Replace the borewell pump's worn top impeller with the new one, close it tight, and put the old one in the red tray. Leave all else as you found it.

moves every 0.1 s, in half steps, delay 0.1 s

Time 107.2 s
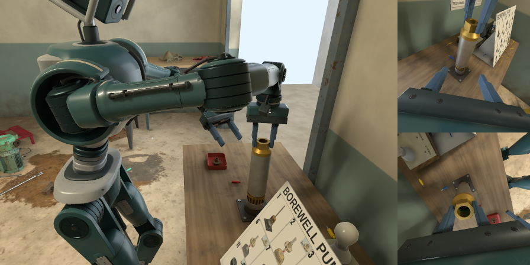C526 R549591419500600499403500523040e511526356 L530600446550555433420500440072e468570550

R503502503501614496500
R505502504499614496500
R505502504499616496500
R506502502499616496500e497484508
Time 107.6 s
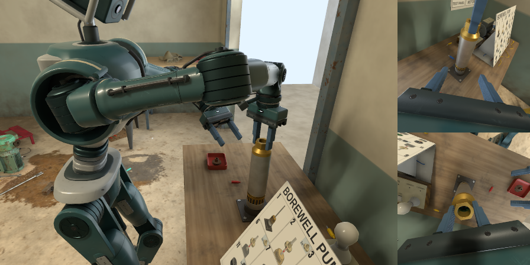C526 R549591419500600499451500587040e511524356 L530600446550555433420500440072e468570550

R506502502499614496500
R506502502499614497500
R506502500497614497500
R506502500497616497500e496480511
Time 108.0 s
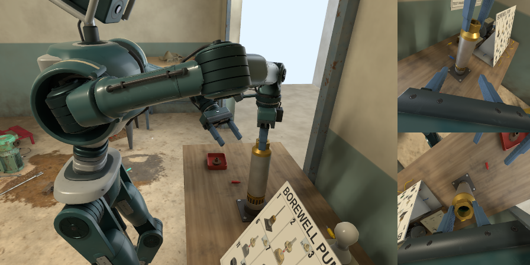C526 R549591420500600500531500595040e510521357 L530600446550555433420500440072e468570550

R507502498497616497500
R505502498497614497500
R505502498499610497500
R505502498499596497500e495480513
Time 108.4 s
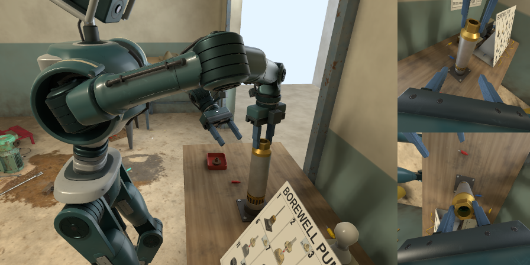C526 R549591420501600500591500541040e510517359 L530600446550555433420500440072e468570550

R503502497499576497500
R503502497498544499500
R503502497498516499500
hold
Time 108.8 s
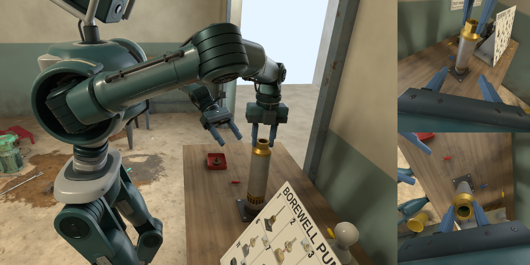C526 R549591420500600500600500497040e509515361 L530600446550555433420500440072e468570550

hold
R500494500500500500500
hold
hold
hold
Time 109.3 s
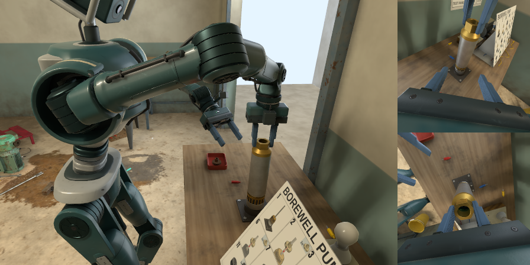C526 R549591420500600500600500497040e509514361 L530600446550555433420500440072e468570550

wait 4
R498500499500500500515
hold
hold
R500502500
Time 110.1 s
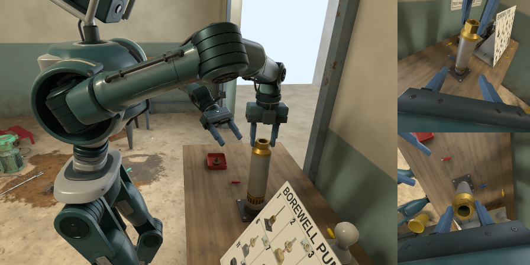C526 R549590420501600500600499497055e509514361 L530600446550555433420500440072e468570550

R500502500500494500500
R501504498498470499500
R503508497498442499500
R503506499500416500500
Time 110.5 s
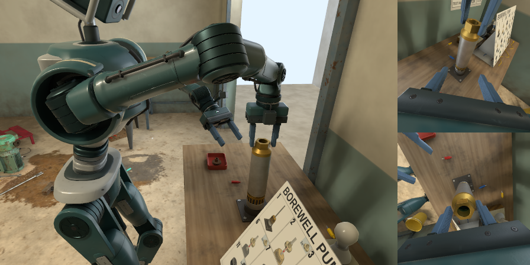C526 R549591420501600499599499511055e509516360 L530600446550555433420500440072e468570550

R500502500500400500500
R500500500499392502500
R500500500499390502500
R500500500500392500500
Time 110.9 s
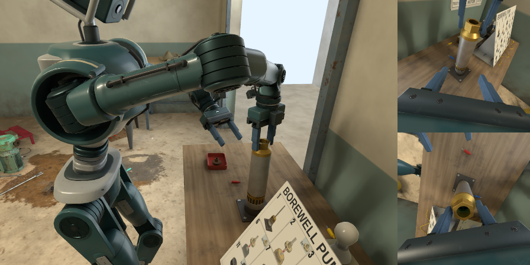C526 R550592420501600499574500567055e510519359 L530600446550555433420500440072e468570550

R500498500500392500500
R500500500500390500500e501508496
R500500500500390500500
R500498500500390500500
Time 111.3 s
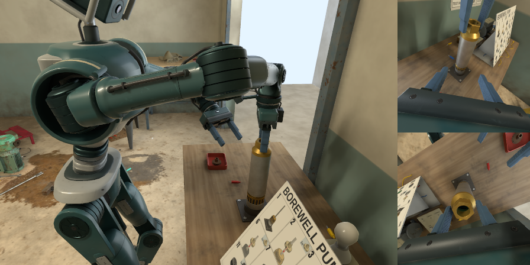C526 R550592420501600499505500600055e511522357 L530600446550555433420500440072e468570550

R500498500499390502500
R500500500499392502500
R500500500500392500500
R500500500500390500500
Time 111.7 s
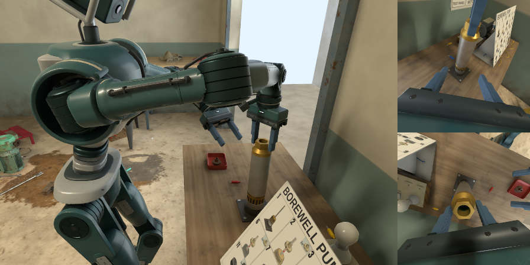C526 R550591420501600499432501573055e511525357 L530600446550555433420500440072e468570550

R500500500500390500500e501504498
R500500500500390500500
R500500500500390500500
R500500500497390501500
